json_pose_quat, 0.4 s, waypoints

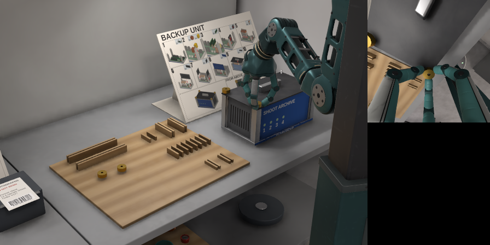R 423 82 143, -1 0 -100, -86 -50 0, 23, tips 0 -20 151, 18 10 151, -17 10 151. Base. Camera -926 557 816, 87 -17 -46, -19 -98 -1
{"arm": {"position": [0.423, 0.082, 0.143], "rotation": [0.000, -0.867, 0.499, 0.004], "gripper": 0.023, "thumb": [0.000, -0.020, 0.151], "index": [0.018, 0.010, 0.151], "middle": [-0.017, 0.010, 0.151]}, "base": [0.000, 0.000, 0.000]}

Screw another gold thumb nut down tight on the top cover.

{"arm": {"position": [0.424, 0.082, 0.143], "rotation": [-0.002, -0.997, 0.076, 0.002], "gripper": 0.012, "thumb": [0.000, -0.014, 0.148], "index": [0.009, 0.005, 0.147], "middle": [-0.008, 0.005, 0.147]}}
